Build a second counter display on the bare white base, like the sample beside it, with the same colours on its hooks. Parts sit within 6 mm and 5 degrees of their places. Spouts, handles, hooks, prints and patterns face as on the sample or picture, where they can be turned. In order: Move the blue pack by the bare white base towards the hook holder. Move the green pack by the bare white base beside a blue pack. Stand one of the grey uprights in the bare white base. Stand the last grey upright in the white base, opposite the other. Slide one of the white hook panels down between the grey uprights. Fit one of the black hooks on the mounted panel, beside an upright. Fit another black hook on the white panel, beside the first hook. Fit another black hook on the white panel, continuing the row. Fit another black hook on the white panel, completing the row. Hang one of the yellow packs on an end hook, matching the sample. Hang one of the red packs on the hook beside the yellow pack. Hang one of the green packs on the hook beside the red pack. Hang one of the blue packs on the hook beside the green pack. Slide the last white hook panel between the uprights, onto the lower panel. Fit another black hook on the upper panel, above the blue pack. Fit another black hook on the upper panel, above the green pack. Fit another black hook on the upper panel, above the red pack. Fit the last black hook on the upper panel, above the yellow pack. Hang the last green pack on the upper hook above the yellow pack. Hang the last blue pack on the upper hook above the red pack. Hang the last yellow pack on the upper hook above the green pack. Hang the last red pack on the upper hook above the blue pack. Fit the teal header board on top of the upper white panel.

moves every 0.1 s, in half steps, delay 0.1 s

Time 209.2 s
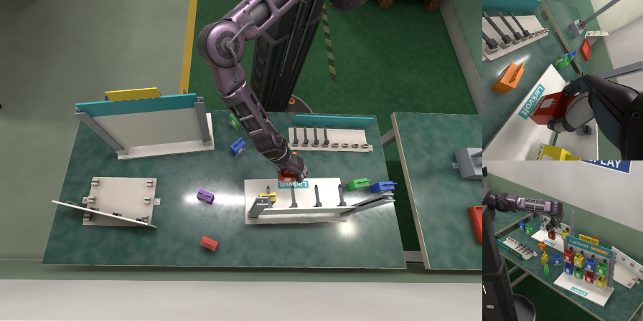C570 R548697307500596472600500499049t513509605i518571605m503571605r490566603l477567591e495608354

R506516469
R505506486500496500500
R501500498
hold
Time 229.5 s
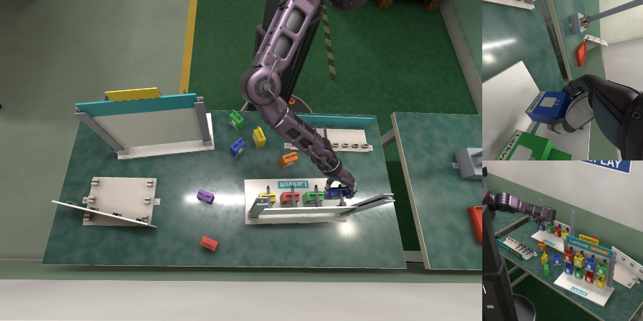C570 R589702295502584446600499502049t512508604i518569605m503570605r490566602l477566592e517626344

R501504489
hold
R501500502
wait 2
Rt500504500i500497500m500499500
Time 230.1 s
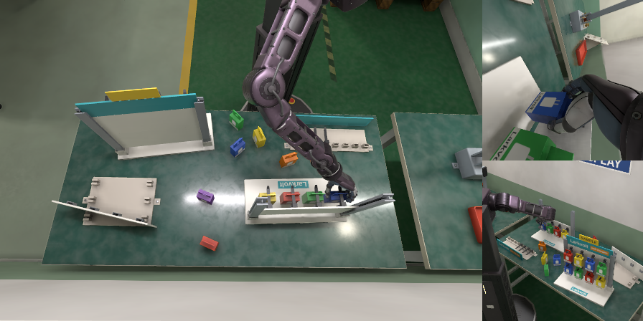C570 R589702293502584446600499502049t512508605i518569605m503570605r490566602l477566592e519626343

Rt500499500i500499500m500499500
Rt500498500i500502500m500502500r500502500l500502500
Rt500496500i500505500m500505500r500505500l500505500
Rt500494500i500508500m500508500r500509500l500512499
Rt500495500m500505500r500511500l500509499
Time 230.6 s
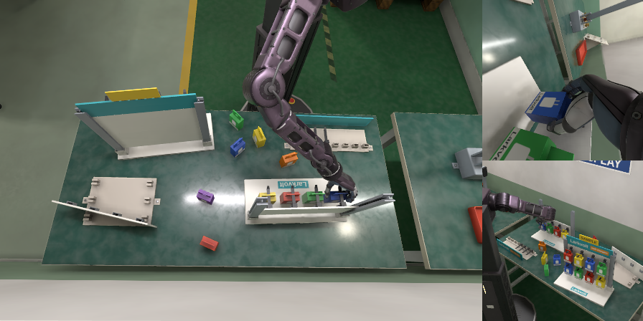C570 R589702293502584446600499502055t512505605i518573605m503573605r490569602l477569592e519626343

Rt500497500i499503500r500507500
Rl500501500
R500490508r500501500
R500476516t500501500
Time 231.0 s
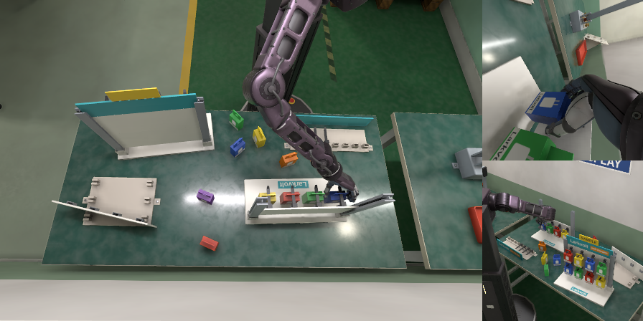C570 R589702293502584446600499502063t512501605i518577605m503577605r490577602l477577591e518626344

R501460527l500501500
R500450533
R498450533
R499460527
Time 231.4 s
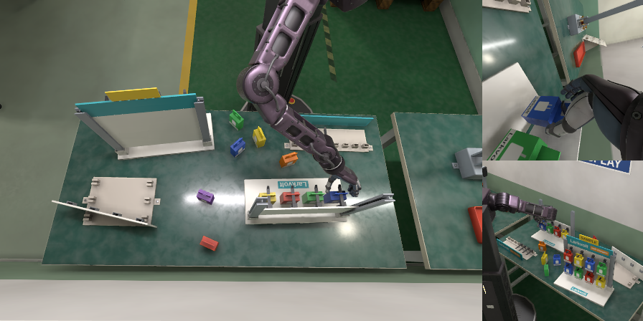C570 R589695298502584446600499502063t512502605i517577605m503577605r490577602l477578591e512623345

R501472518
hold
hold
hold
